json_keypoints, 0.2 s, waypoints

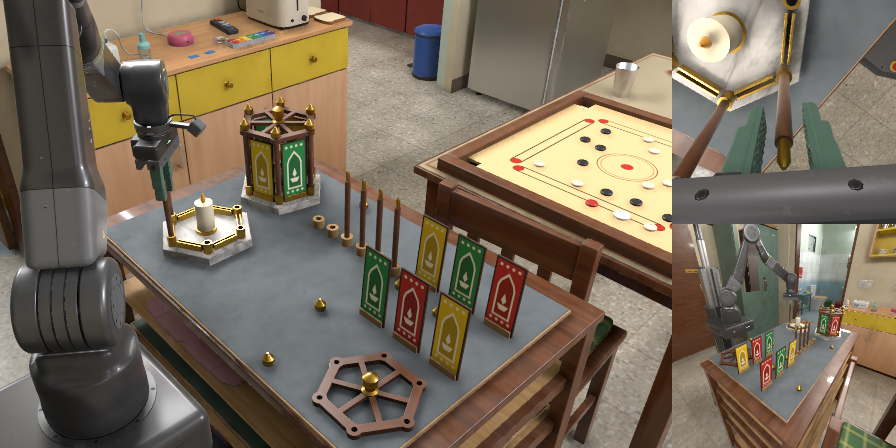R 380 339 164, 0 0 -100, -77 -64 0, 28. Base. Camera -136 -717 830, 57 61 -55, 74 -68 0
{"arm": {"points": [379.8, 338.9, 283.8, 398.4, 354.3, 163.9, 361.7, 323.6, 163.8]}, "base": [0.0, 0.0, 0.000]}

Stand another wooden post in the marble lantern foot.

{"arm": {"points": [411.7, 315.0, 339.1, 430.9, 331.3, 219.1, 392.0, 298.5, 219.1]}, "base": [0.0, -0.2, 0.000]}
